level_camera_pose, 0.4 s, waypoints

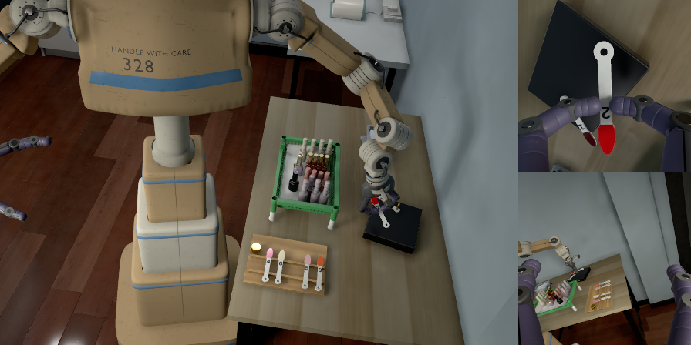R -373 644 640, 99 7 -9, -11 43 -90, 126, tips 0 -74 146, 0 74 147. L 425 1031 952, 29 96 5, -93 30 -23, 6, tips 0 12 130, 0 -10 131. Base. Camera 1123, 5 69 73, 100 -7 0
R407661410599507491489543410126t500500500i500500500 L606758488529596505407530477006t500500500i500500500 B500500500

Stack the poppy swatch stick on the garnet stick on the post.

L614760507521598493430510429000t500496498i500506497
